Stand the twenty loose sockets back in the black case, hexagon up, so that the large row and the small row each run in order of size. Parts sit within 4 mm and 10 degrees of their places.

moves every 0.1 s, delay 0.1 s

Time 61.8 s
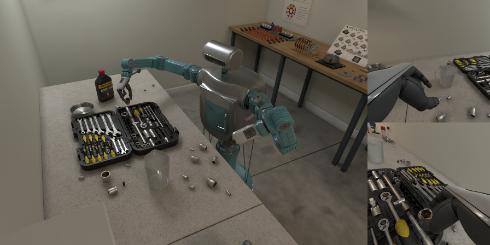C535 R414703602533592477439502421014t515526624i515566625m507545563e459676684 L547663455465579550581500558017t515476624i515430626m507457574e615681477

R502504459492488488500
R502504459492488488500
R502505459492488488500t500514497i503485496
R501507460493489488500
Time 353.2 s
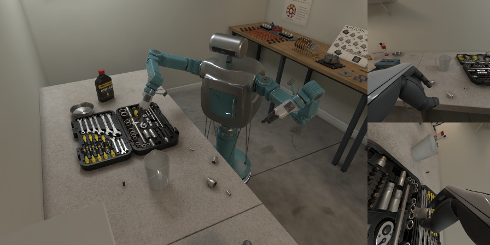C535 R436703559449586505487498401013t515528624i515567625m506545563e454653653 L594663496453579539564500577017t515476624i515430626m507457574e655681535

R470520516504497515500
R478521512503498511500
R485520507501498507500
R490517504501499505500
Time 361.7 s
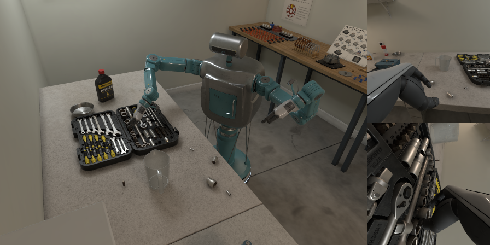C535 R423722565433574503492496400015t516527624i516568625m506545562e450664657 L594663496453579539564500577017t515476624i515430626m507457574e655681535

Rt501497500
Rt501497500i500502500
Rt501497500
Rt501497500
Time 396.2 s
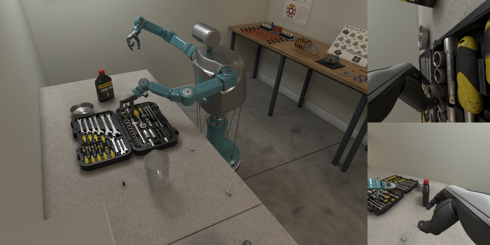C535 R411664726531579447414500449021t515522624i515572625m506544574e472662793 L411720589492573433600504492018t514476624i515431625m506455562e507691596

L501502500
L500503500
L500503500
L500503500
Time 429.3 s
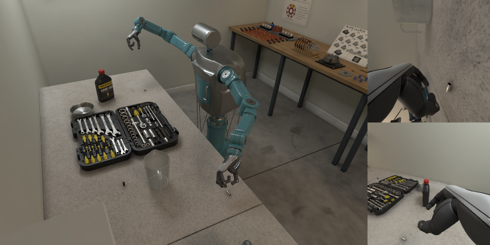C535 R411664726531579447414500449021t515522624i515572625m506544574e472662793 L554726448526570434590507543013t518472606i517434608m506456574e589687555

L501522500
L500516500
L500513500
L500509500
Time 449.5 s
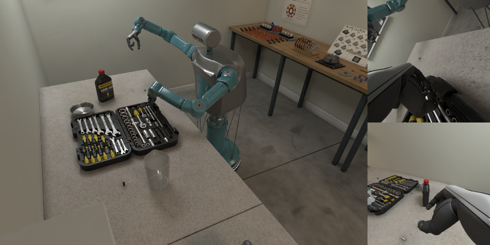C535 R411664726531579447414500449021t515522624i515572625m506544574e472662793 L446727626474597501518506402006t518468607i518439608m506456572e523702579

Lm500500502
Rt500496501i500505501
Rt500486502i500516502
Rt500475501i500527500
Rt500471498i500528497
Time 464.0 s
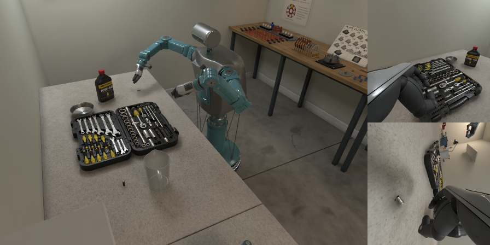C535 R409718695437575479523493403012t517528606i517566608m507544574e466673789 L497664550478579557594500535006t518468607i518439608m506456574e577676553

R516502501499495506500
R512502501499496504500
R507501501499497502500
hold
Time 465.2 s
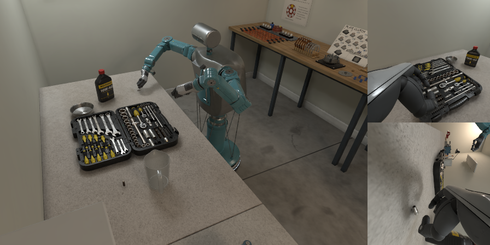C535 R414730694434570475529493404012t517528606i517566608m507544574e468676791 L497664550478579557594500535006t518468607i518439608m506456574e577676553

R500514500
R500511500
R500508500
R500506500
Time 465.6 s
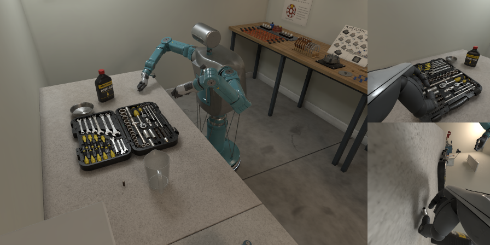C535 R414735694434570475529493404012t517528606i517566608m507544574e467677790 L497664550478579557594500535006t518468607i518439608m506456574e577676553

R500505500
R500503500
R500503500
hold
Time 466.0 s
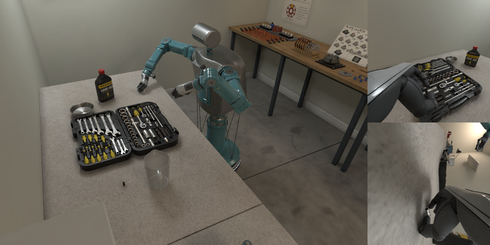C535 R414736694434570475529493404012t516528606i517566608m507544574e467678790 L497664550478579557594500535006t518468607i518439608m506456574e577676553

hold
Rt502502501i501497500
Rt502504501i501495500
hold
Ri500495500
Ri500495500
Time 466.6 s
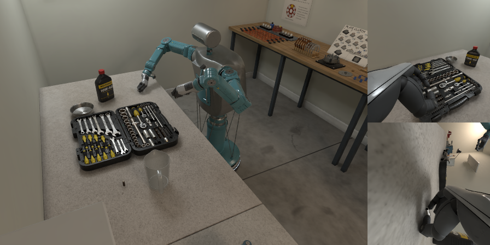C535 R414736695434570475529493404007t516531606i518562608m507544574e467678790 L497664550478579557594500535006t518468607i518439608m506456574e577676553

Rt501503500i500495500
Ri501495500
Rt502503500i501495500
Rt501503500i500495500
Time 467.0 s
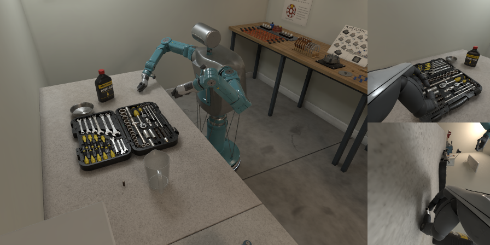C535 R414736694434570474529493405002t516533606i518557608m507544574e467678789 L497664550478579557594500535006t518468607i518439608m506456574e577676553

Rt501499500i500499499
Rt501501499i500498498m500500498
Rm500500497
Rt501502500i501497499
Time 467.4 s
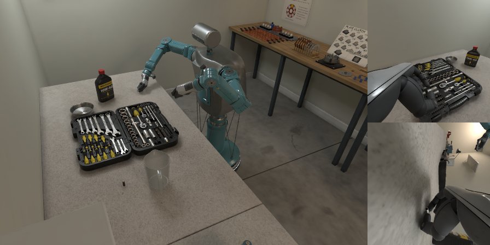C535 R414736694434570474529492405001t517534606i519556608m507544573e467678789 L497664550478579557594500535006t518468607i518439608m506456574e577676553

Rt501502500m500500497
hold
Rm500500497
hold
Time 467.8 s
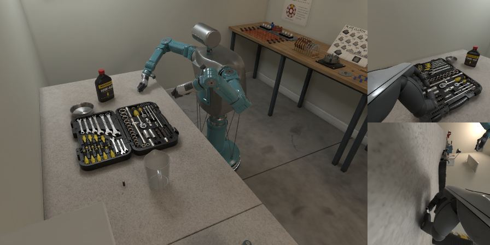C535 R414735694434570474529492405001t517534606i519556608m507544568e467678789 L497664550478579557594500535006t518468607i518439608m506456574e577676553

hold
R500502501
R500500501
R499498501
R499495501
R500490500
R501486500
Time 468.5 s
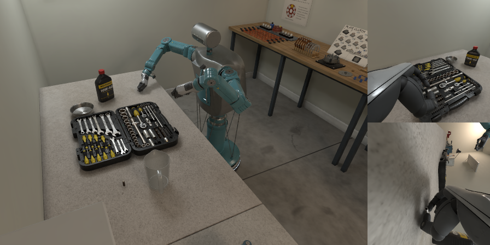C535 R414734694434571475529493404001t517534606i519556608m507544568e467677790 L497664550478579557594500535006t518468607i518439608m506456574e577676553

R500481500
R500475500
R500467500
R500461500
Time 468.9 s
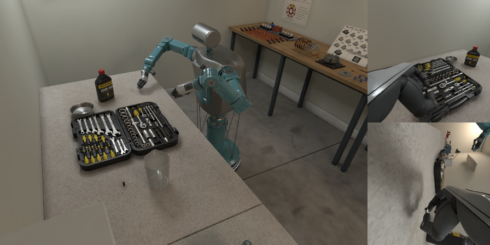C535 R414725694434570475529493404001t518534606i519556608m507544568e469675792 L497664550478579557594500535006t518468607i518439608m506456574e577676553

R500464499
R500472499
R500484500
hold
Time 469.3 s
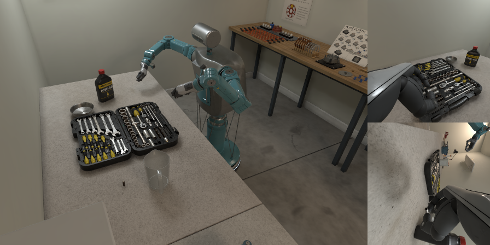C535 R414712694434570475529493404001t518534606i519556608m507544568e470673792 L497664550478579557594500535006t518468607i518439608m506456574e577676553

hold
hold
hold
B500500501
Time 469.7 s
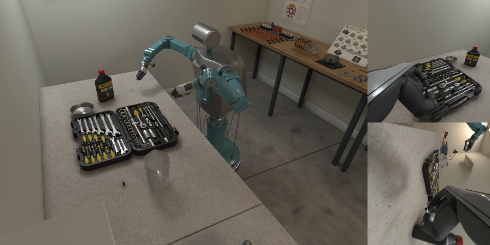C535 R414711694434570475529493404001t518534606i519556608m507544568e470673792 L497664550478579557594500535006t518468607i518439608m506456574e577676553

B500500507
B500500520
B500501535
B500501548
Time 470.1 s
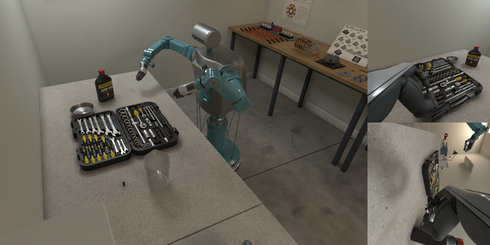C535 R414711688435570472532493406001t518534606i519556608m507544568e464673786 L503664547476579556592500539006t518468607i518439608m506456574e585676553

B501501557
B501501565
B500501570
B500502572
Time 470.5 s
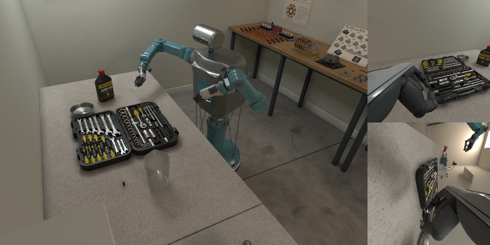C535 R418711659441571461549493413001t518534606i519556608m507544568e448673763 L531664536466579551583500555006t518468607i518439608m506456574e612676558

B500502570
B501501565
B501501557
B500501547
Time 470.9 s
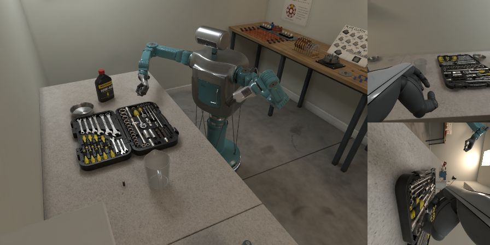C535 R429711627450570449566493425001t518534606i519556608m507544568e437673736 L565664531456579543570500571006t518468607i518439608m506456574e639676569

B500501536
B500500522
hold
hold
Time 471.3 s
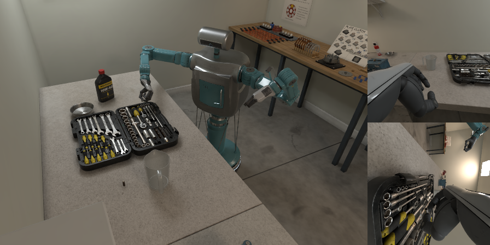C535 R436711614455570445573493432001t518534606i519556608m507544568e434673726 L581664530452579538563500578006t518468607i518439608m506456574e648676574

hold
hold
hold
R500498504502501498500
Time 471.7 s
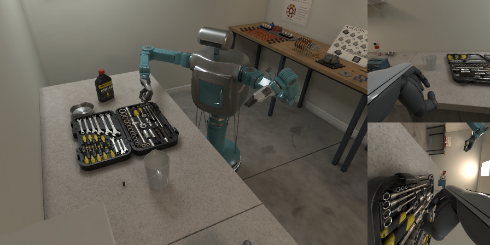C535 R436711614455570445573493432001t518534606i519556608m507544568e435673727 L580664531452579539563500577006t518468607i518439608m506456574e648676574

R500496508505503495500
R500495511507504492500
R500496514509505490500
R500497517510505488500
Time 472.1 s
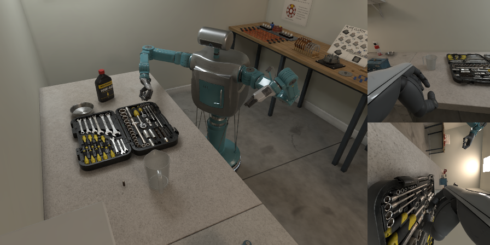C535 R436710618459578453569492428001t518534606i519556608m507544568e435672728 L580664531452579539563500577006t518468607i518439608m506456574e648676574

R500497519511506487500
R499498520512506486500
R499498519512507486500
R499499519511507486500
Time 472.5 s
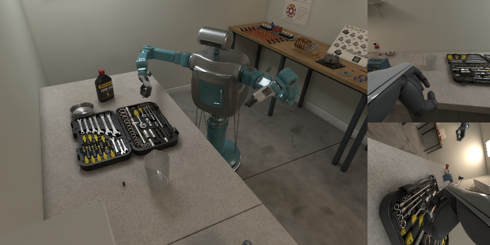C535 R436710627472591469561492421001t518534606i519556608m507544568e436672730 L580664531452579539563500577006t518468607i518439608m506456574e648676574

R499499520511506485500
R498499520511506485500
R498499520510506485500
R499500520510506484500
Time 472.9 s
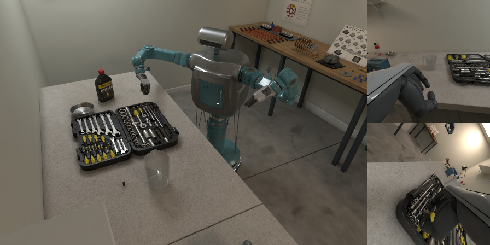C535 R436709636490599486552494415001t518534606i519556608m507544568e436672731 L580664531452579539563500577006t518468607i518439608m506456574e648676574

R499501521510506484500
R498503520509506484500
R498503520509506484500
R498504521509506484500
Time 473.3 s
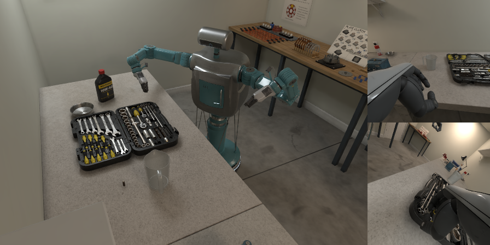C535 R436710645512599500543495410001t518534606i519556608m507544568e437673733 L580664531452579539563500577006t518468607i518439608m506456574e648676574

R498505521508506484500
R498506521507506483500
R498506521507506483500
R498506521507505483500
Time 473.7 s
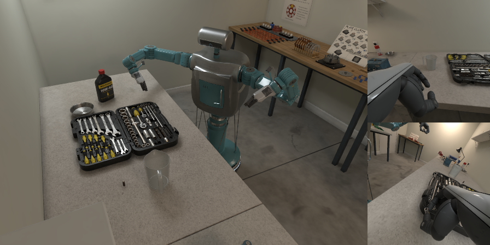C535 R436712654536593509533496406001t518534606i519556608m507544568e438675736 L580664531452579539563500577006t518468607i518439608m506456574e648676574

R498505522507505483500
R498506522507505483500
R498508522506506483500
R498515522505506482500
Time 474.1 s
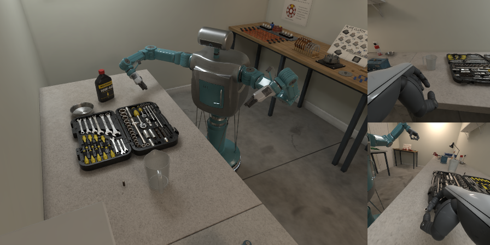C535 R436714663559580514525499403001t518534606i519556608m507544568e439677738 L580664531452579539563500577006t518468607i518439608m506456574e648676574

R498523520504505483500
R499529514503503489500
R499531507502501495500
R500527502501501498500
